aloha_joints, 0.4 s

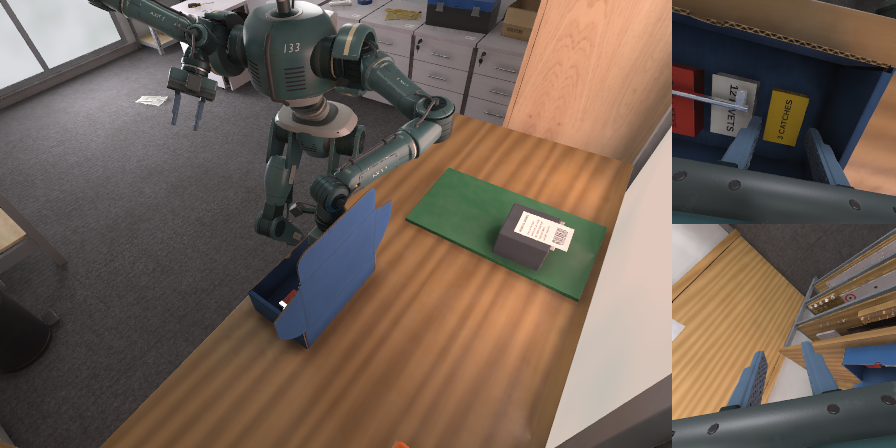R joints 139 39 -111 142 77 -76 59, 388 -122 1080, 71 0 -70, -50 71 -50, 40. L joints 86 54 -92 86 87 -83 107, 514 326 874, 2 0 -100, -96 27 -2, 51. Torso joints 355. Base. Camera 999 574 1587, -61 -30 -74, -38 92 -6
[1.496, 0.947, -1.614, 1.508, 1.526, -1.446, 1.865, 0.46, 2.424, 0.677, -1.939, 2.470, 1.340, -1.327, 1.029, 0.37, 0.355, 0.000, 0.000, 0.000]

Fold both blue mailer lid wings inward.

[1.627, 0.971, -1.562, 1.586, 1.585, -1.590, 1.716, 0.46, 2.425, 0.678, -1.938, 2.469, 1.342, -1.327, 1.028, 0.37, 0.354, 0.000, 0.000, 0.000]
